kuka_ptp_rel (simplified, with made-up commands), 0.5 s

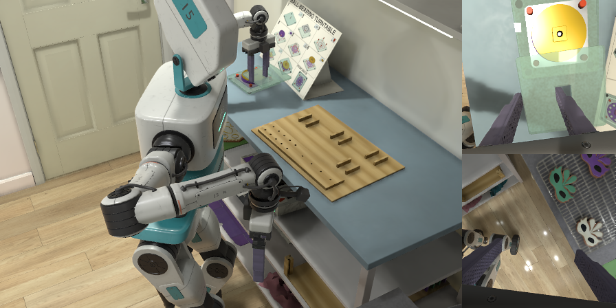R joints 6 110 11 119 116 -94 31, 323 -392 196, 0 0 -100, 0 -100 0, 128. L joints 97 123 -87 100 -91 100 -67, 165 642 88, 1 -1 -100, 70 71 -1, 58. Torso joints 359. Base. Camera 428 -1289 1194, -15 78 -61, 98 18 -2

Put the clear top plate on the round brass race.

R: PTP_REL {A1 -0.02, A2 0.05, A3 0.06, A4 -0.13, A5 0.08, A6 -0.06, A7 -0.10}
L: PTP_REL {A1 -0.54, A2 1.22, A3 -1.12, A4 -16.18, A5 -2.49, A6 -2.56, A7 -18.53}
L: GRIP(45.8)
SET_torso({t1 -0.8})
